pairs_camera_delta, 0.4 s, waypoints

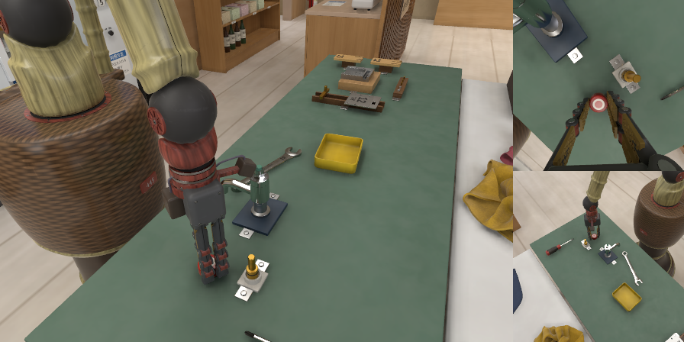R -82 151 581, 3 82 58, 50 49 -72, 36. Camera 1302, -4 -82 -58

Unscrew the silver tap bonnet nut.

position x=+0 y=+2 z=+1 rotation rx=+0.0 ry=-0.1 rz=-0.2 grip=+16
